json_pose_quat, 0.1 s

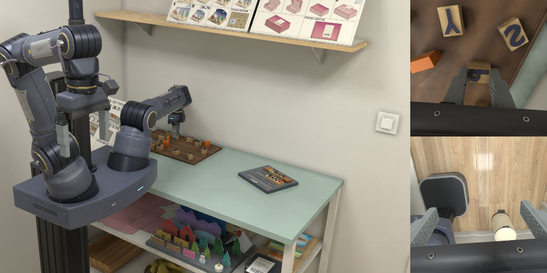R 387 -401 501, 0 0 -100, 0 -100 0, 110. L -154 785 32, 1 0 -100, -18 98 0, 29. Base. Camera 1080 -1089 892, -46 81 -36, 86 51 5
{"right": {"position": [0.387, -0.401, 0.501], "rotation": [0.000, 1.000, 0.000, -0.001], "gripper": 0.110}, "left": {"position": [-0.154, 0.785, 0.032], "rotation": [0.003, -0.088, 0.996, 0.000], "gripper": 0.029}, "base": [0.000, 0.000, 0.000]}

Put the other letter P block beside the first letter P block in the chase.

{"left": {"position": [-0.154, 0.785, 0.048], "gripper": 0.021}}
